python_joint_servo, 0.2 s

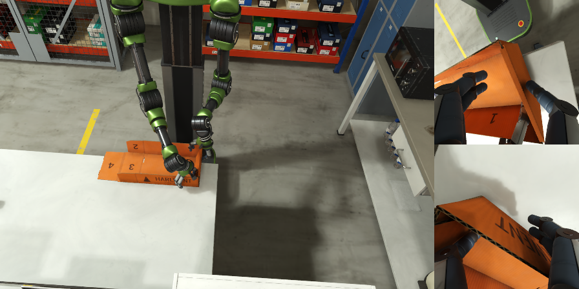R joints -27 31 44 38 -90 67, 521 75 850, 0 0 -100, 70 -71 0, 74, tips 0 -46 145, 12 44 147, -12 46 147. L joints -16 -12 113 -20 -93 -105, 381 126 918, -12 -30 -95, 49 81 -32, 65, tips 0 42 146, 12 -40 147, -12 -41 147. Torso joints 758. Base. Camera 1489 194 2354, -63 2 -77, -4 100 5
right.servo_j([-0.464, 0.543, 0.767, 0.660, -1.565, 1.166])
right.gripper.move(0.074)
right.move_thumb(0.000, -0.046, 0.145)
right.move_index(0.012, 0.044, 0.147)
right.move_middle(-0.012, 0.046, 0.147)
left.servo_j([-0.286, -0.206, 1.965, -0.352, -1.615, -1.841])
left.gripper.move(0.065)
left.move_thumb(0.000, 0.042, 0.146)
left.move_index(0.012, -0.040, 0.147)
left.move_middle(-0.012, -0.041, 0.147)
torso.move(0.758)
base.move(0.000, 0.000, 0.000)

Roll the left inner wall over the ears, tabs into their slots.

right.servo_j([-0.464, 0.541, 0.770, 0.660, -1.562, 1.168])
right.gripper.move(0.075)
right.move_thumb(0.000, -0.047, 0.146)
right.move_middle(-0.012, 0.045, 0.147)
left.servo_j([-0.304, -0.185, 1.933, -0.400, -1.682, -1.627])
left.gripper.move(0.068)
left.move_thumb(0.000, 0.043, 0.146)
left.move_index(0.012, -0.041, 0.147)
left.move_middle(-0.012, -0.042, 0.147)
